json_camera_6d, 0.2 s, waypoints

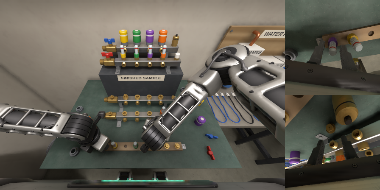R 87 153 491, 25 12 96, -90 -34 28, 41. L -182 225 432, 0 64 77, 91 33 -27, 37. Base. Head 0 50. Camera 1331, 0 -64 -77
{"right": {"position": [0.087, 0.153, 0.491], "rotation": [-0.361, 0.932, -0.023, -0.897, -0.341, 0.280], "gripper": 0.041}, "left": {"position": [-0.182, 0.225, 0.432], "rotation": [0.423, -0.697, 0.579, 0.906, 0.328, -0.267], "gripper": 0.037}, "base": [0.000, 0.000, 0.000], "head": [0.000, 0.874]}

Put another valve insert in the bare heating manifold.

{"right": {"position": [0.088, 0.155, 0.493], "rotation": [-0.253, 0.967, -0.020, -0.947, -0.244, 0.207], "gripper": 0.041}, "left": {"position": [-0.182, 0.225, 0.432], "rotation": [0.423, -0.697, 0.579, 0.906, 0.328, -0.267], "gripper": 0.037}, "base": [0.000, 0.000, 0.000], "head": [-0.001, 0.871]}
